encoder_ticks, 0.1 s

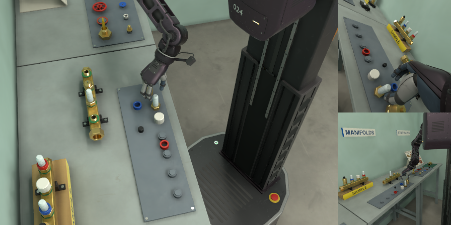R joints 42 62 -114 129 -18 -67 105, 279 -184 86, 0 0 -100, 100 6 0, 40, tips 13 13 104, 20 66 105, 6 66 105, -9 34 55, -18 33 50. Torso joints 850. Base. Camera 786 499 1123, -38 -46 -80, -77 63 0
2522,2749,755,3512,1843,1284,3244,40,13,13,104,20,66,105,6,66,105,-9,34,55,-18,33,50,850,0,0,2048

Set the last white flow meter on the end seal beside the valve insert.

2516,2745,756,3498,1837,1291,3250,40,13,13,104,20,67,105,6,66,105,-9,34,55,-17,33,49,850,0,0,2048
